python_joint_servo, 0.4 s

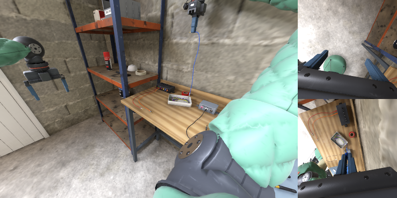R joints 29 132 -17 85 127 -111 -9, 368 -811 453, -4 1 -100, -13 -99 -1, 6. L joints 106 14 -89 83 104 -97 70, 793 -119 158, 0 0 -100, 0 -100 0, 110. Torso joints 457. Camera 116 -76 391, 55 -67 -50, -77 -63 0
right.servo_j([0.506, 2.312, -0.301, 1.483, 2.209, -1.936, -0.153])
right.gripper.move(0.006)
left.servo_j([1.847, 0.246, -1.545, 1.450, 1.823, -1.689, 1.223])
left.gripper.move(0.110)
torso.move(0.457)

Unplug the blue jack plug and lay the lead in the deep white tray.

right.servo_j([0.512, 2.277, -0.259, 1.581, 2.242, -1.682, 0.107])
right.gripper.move(0.000)
left.servo_j([1.847, 0.248, -1.545, 1.452, 1.824, -1.689, 1.224])
